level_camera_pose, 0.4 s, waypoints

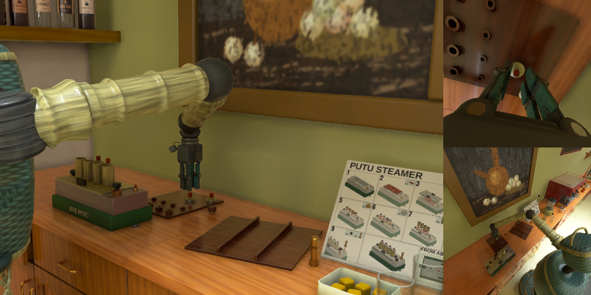R -113 464 1724, -1 100 0, 67 0 74, 28. Base. Camera 536, 0 19 98, 100 -1 0
R472616681499600500567500574028 B500500500

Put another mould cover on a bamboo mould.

R472623681499600500568501574028
